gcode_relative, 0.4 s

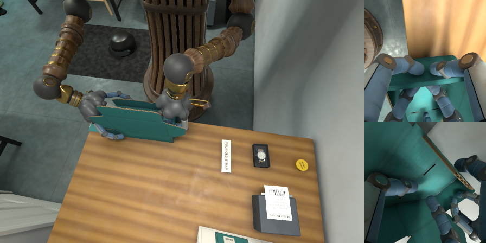R 622 -83 838, -1 74 -67, 0 67 74, 27, tips 0 -31 176, 82 -1 180, 0 15 179, -79 1 178. L 610 125 856, 15 -10 -98, 70 71 3, 28, tips 0 24 171, 21 4 170, 2 -23 169, -14 -1 168. Base. Camera 881 234 1531, -38 -10 -92, -17 98 -4

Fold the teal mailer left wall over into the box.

T1 G91 G1 X0.0 Y0.0 Z0.0 A0.0 B0.0 C0.0 S52.5
T2 G91 G1 X-0.4 Y3.4 Z-7.0 A1.2 B0.2 C0.3 S0.6
T2 M100 (thumb) 0.0 -4.6 0.5
T2 M100 (index) -6.1 0.4 -0.7
T2 M100 (middle) -1.1 7.3 -2.5
T2 M100 (ring) 7.1 -1.2 -1.9
